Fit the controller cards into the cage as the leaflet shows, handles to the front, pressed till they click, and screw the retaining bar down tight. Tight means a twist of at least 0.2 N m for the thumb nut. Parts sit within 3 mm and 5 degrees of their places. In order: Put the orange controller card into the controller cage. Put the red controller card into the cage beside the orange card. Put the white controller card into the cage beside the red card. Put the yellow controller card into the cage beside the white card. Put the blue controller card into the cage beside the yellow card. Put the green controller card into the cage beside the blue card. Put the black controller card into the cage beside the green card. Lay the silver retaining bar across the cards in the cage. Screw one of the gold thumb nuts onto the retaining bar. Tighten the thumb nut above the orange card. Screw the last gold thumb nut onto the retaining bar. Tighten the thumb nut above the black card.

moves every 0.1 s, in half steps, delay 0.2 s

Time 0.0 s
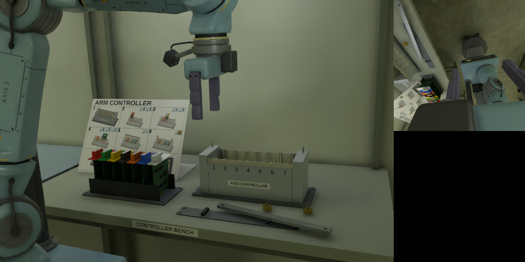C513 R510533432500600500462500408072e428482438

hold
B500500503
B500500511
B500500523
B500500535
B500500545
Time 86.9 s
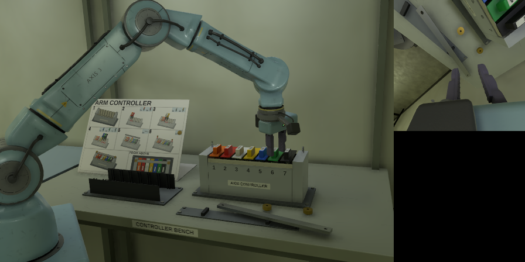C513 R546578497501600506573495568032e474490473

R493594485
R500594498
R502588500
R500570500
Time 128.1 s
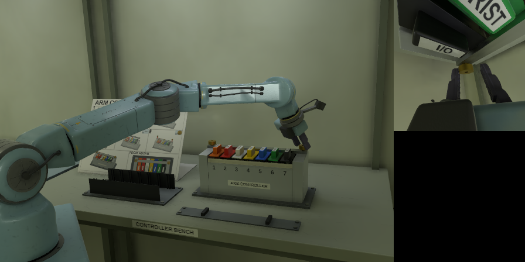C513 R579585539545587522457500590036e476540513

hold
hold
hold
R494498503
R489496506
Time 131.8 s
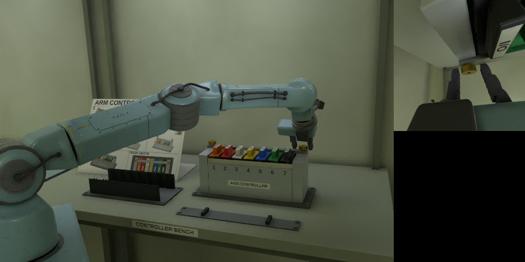C513 R582586540521584550409499541036e492542493

R497500507521474494500
R493502505516482497464
R492502503508490499500
R498500500
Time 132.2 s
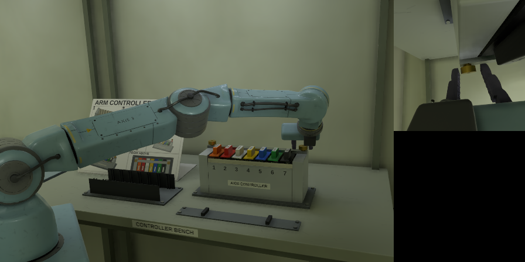C513 R581585542512573567402499519036e496544487

hold
hold
hold
hold
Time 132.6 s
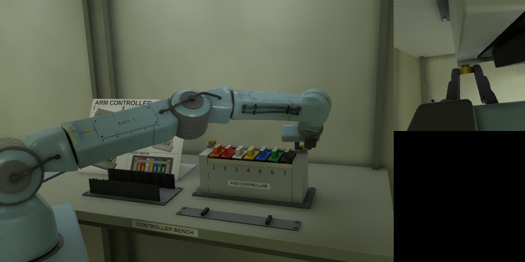C513 R580585542511572569401499516024e496544487

hold
R500500498494508501500
R500500498487516504500
R499502496481526505500
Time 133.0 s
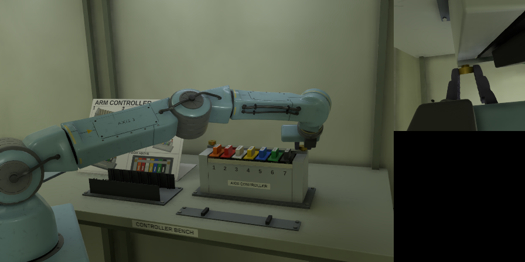C513 R580585542512573567402499518024e495543488

R499502496477534506500e471488545
R499502494475538508500
R499502494479544510500
R497502494487556506500
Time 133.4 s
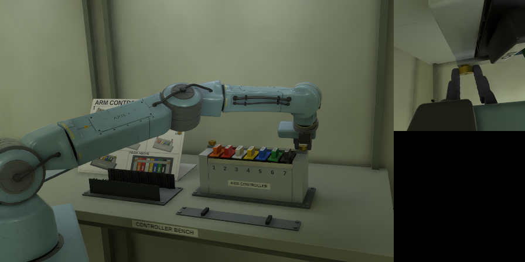C513 R580586541522584550409499541023e490541496

R497502492494564503500
R495502493498568500500
R495502493498568500500e454514554
R495500495498556500500
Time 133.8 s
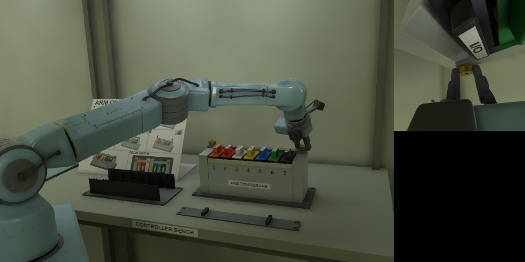C513 R580586540538587532437499577023e480538508

R495500497498540500500
R498500498498522500500
R498500498
hold
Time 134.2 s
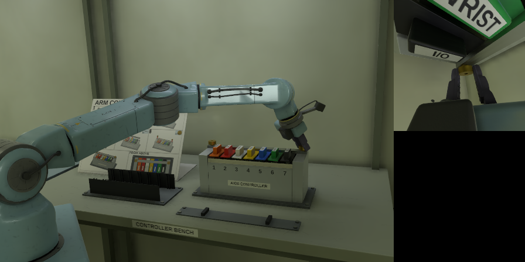C513 R579586539546587519464499593023e476542513

hold
R498500498498510500500
R496500499498520500500
R496500499498524500500
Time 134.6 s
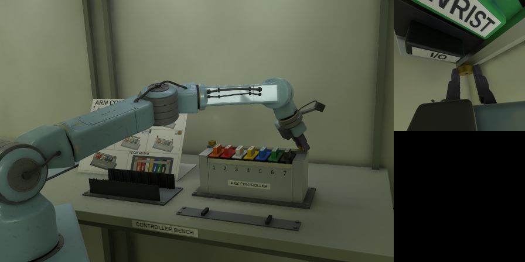C513 R579586539547587517467499594023e475542514

R496500499498522500500
R498500498498514500500
hold
hold
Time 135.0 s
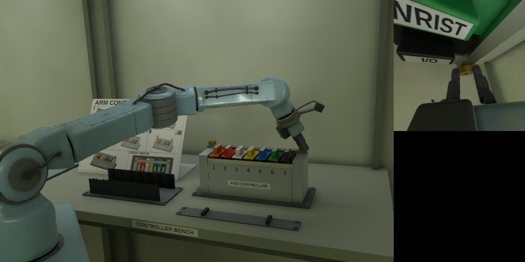C513 R579586539549587510482500598023e474544515

R499500496498500502515
R499500494
R501500494498490500500
R503502495500476500500
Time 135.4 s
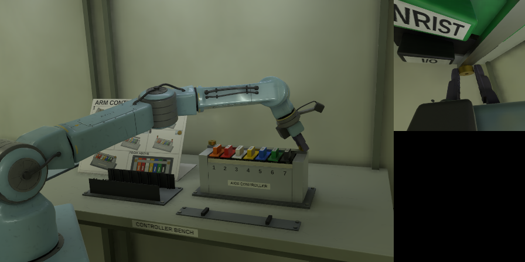C513 R579586538548587509482500598036e475544515

R508500497500462500500
R508500501500452500500
R507500505500448500500
R505500507500448500500e531494466
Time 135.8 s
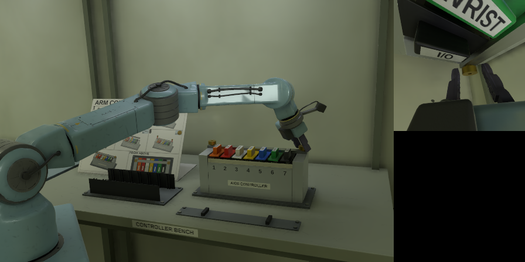C513 R580586538544587521457500590038e477540512

R505498507502448500500e536500462
R505500505502450500500
R499498506500460500500
R493500509500474500462
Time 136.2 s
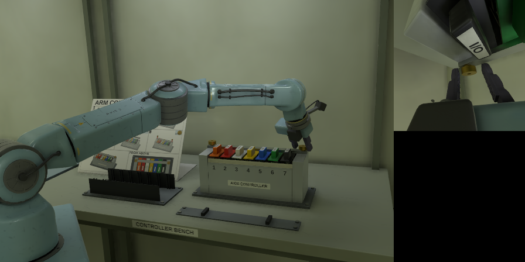C513 R581586539533587537425500567038e484539503

R493500509500486502500
R498500502
R500500500500500500500
hold
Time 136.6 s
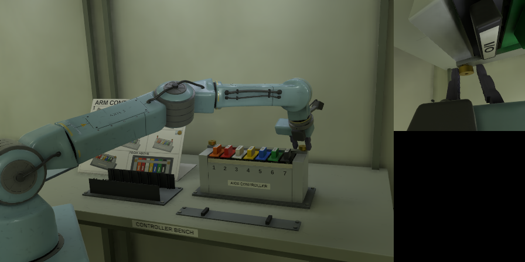C513 R580586540527587541417499556024e487540500

hold
hold
hold
R500500498500512500500
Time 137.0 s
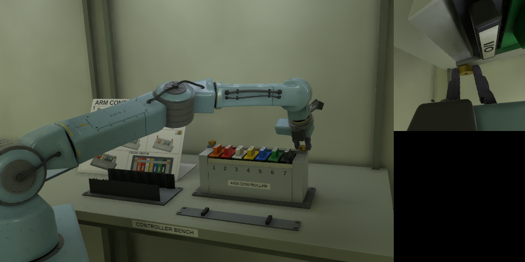C513 R580586540528587541417499557023e487540500

R500502498500524500500
R497502496500536500500
R497502496500544500500
R497502496500540500500
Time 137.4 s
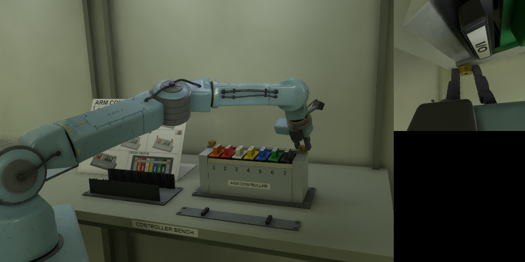C513 R580586540534587536428499569023e483539505

R498502498500530500500
R498502498500516500500
hold
hold
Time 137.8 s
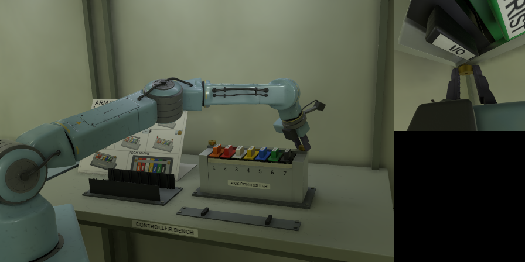C513 R580586539541587528444500583023e478539510

R498502498500512500500
R498502498500526500500
R495502497500540500500
R495502497500548500500e482526525
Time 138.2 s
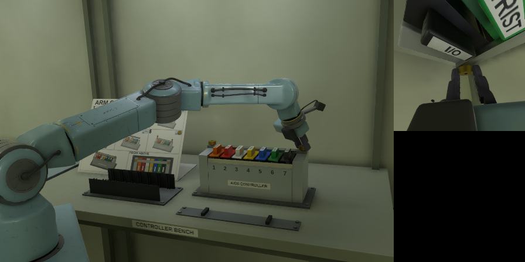C513 R579586539543587524452500587023e477539511

R495502497500542500500
R496502499500532500500
R498502498500520502500
R498502498500510502500
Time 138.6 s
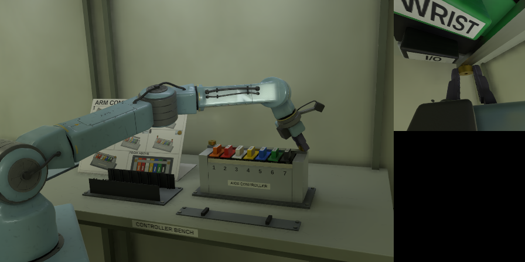C513 R579586539549587511477500597023e474543515

hold
hold
R500502500500504500510
R500502500500504500508
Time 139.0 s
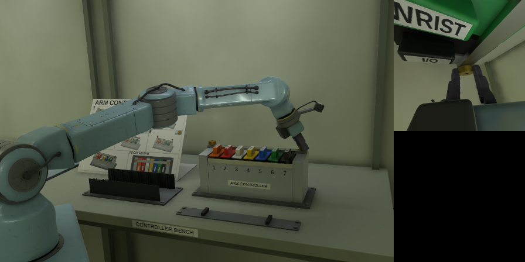C513 R579586539549587510480500598023e474544515

hold
hold
R500494500
R499482496
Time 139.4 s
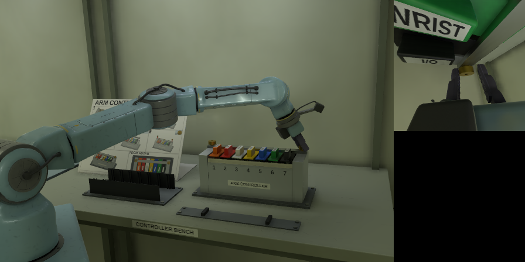C513 R579586538549587509482500598031e474544515

R495464493500500500519
R484446488
R466440481
R444444469
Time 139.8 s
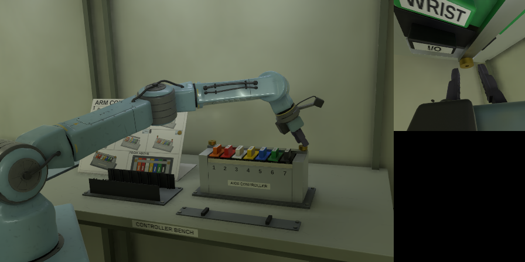C513 R577579537549587509482500598041e473539515

R429450461e419444540
R422452458e420444534
R424454458e427442522
R433458461e437448512
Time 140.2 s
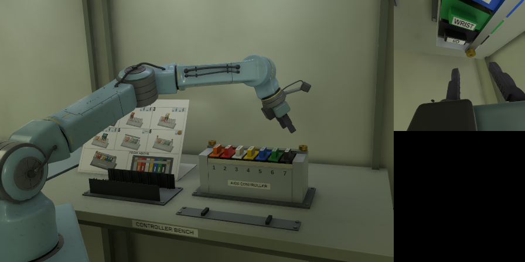C513 R563567529549587510481500598050e457527523

R446466468498500502500e450460506
R464478480
R480488489
hold
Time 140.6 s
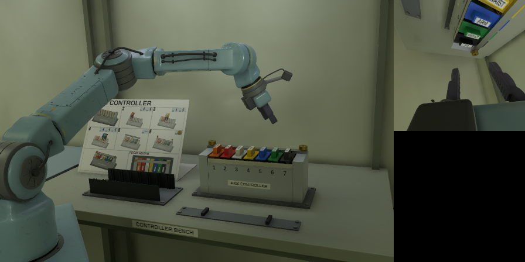C513 R551559523549587509481500598050e445517525

hold
R500500500
hold
hold
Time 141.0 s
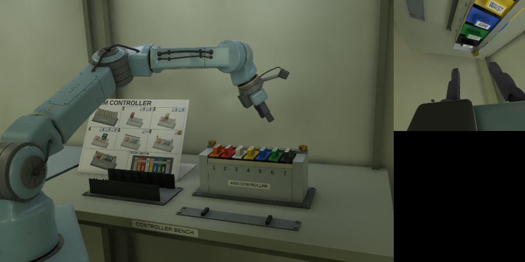C513 R550558522548587509482500598050e444517525

hold
hold
hold
hold
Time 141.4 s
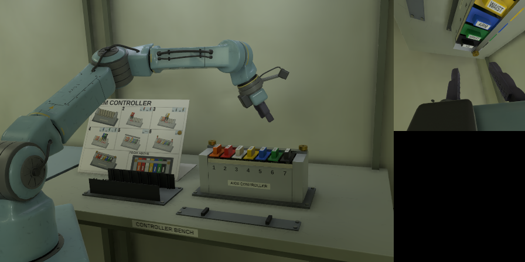C513 R550558522548587509482500598050e444517525

hold
hold
hold
hold
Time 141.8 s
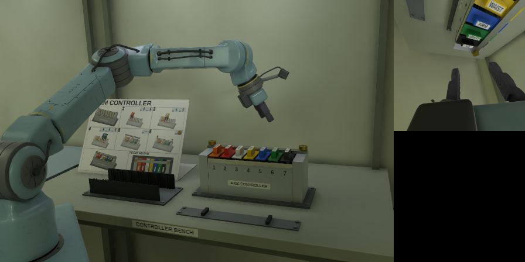C513 R550558522548587509482500598050e444517525

done
